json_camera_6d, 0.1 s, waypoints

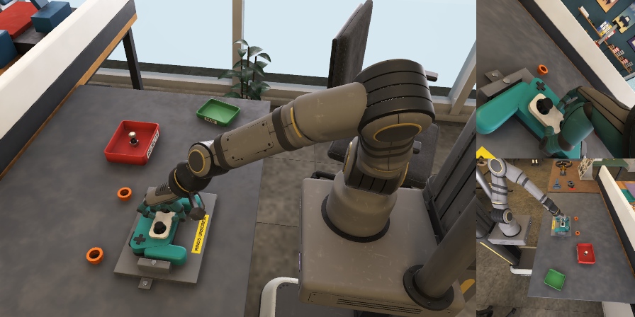R -159 132 773, -1 71 70, -99 -11 9, 23, tips 13 15 90, 14 63 91, 6 38 54. Base. Camera 1560, 1 -72 -70
{"arm": {"position": [-0.159, 0.132, 0.773], "rotation": [-0.144, 0.691, -0.708, -0.990, -0.110, 0.093], "gripper": 0.023, "thumb": [0.013, 0.015, 0.090], "index": [0.014, 0.063, 0.091], "middle": [0.006, 0.038, 0.054]}, "base": [0.000, 0.000, 0.000]}

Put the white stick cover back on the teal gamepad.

{"arm": {"position": [-0.159, 0.134, 0.774], "rotation": [-0.142, 0.690, -0.709, -0.990, -0.106, 0.095], "gripper": 0.008, "thumb": [0.013, 0.018, 0.090], "index": [0.014, 0.058, 0.090], "middle": [0.006, 0.037, 0.054]}, "base": [0.001, -0.001, 0.001]}
